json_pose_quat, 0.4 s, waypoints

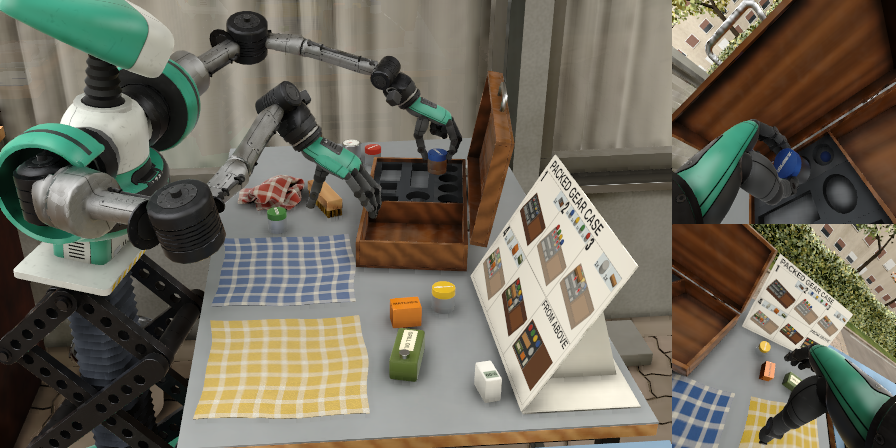R 483 6 1044, 0 0 -100, 100 0 0, 96, tips 15 -12 123, 21 106 124, 4 106 125, -13 107 122, -28 104 102. L 616 451 967, 8 1 -100, -99 -10 -8, 37, tips 15 -20 124, 23 -72 125, 6 -72 125, -10 -43 56, -22 -42 51. Base. Camera 756 -1311 1702, -19 87 -46, 98 20 -3
{"right": {"position": [0.483, 0.006, 1.044], "rotation": [0.000, -0.707, -0.707, 0.000], "gripper": 0.096, "thumb": [0.015, -0.012, 0.123], "index": [0.021, 0.106, 0.124], "middle": [0.004, 0.106, 0.125], "ring": [-0.013, 0.107, 0.122], "little": [-0.028, 0.104, 0.102]}, "left": {"position": [0.616, 0.451, 0.967], "rotation": [0.029, -0.742, 0.669, -0.024], "gripper": 0.037, "thumb": [0.015, -0.020, 0.124], "index": [0.023, -0.072, 0.125], "middle": [0.006, -0.072, 0.125], "ring": [-0.010, -0.043, 0.056], "little": [-0.022, -0.042, 0.051]}, "base": [0.000, 0.000, 0.000]}

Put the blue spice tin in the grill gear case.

{"right": {"position": [0.483, 0.007, 1.045]}, "left": {"position": [0.636, 0.421, 0.944], "rotation": [0.029, -0.730, 0.682, -0.025], "gripper": 0.023, "thumb": [0.016, -0.037, 0.121], "index": [0.023, -0.064, 0.124], "middle": [0.006, -0.064, 0.123], "ring": [-0.010, -0.043, 0.055]}}
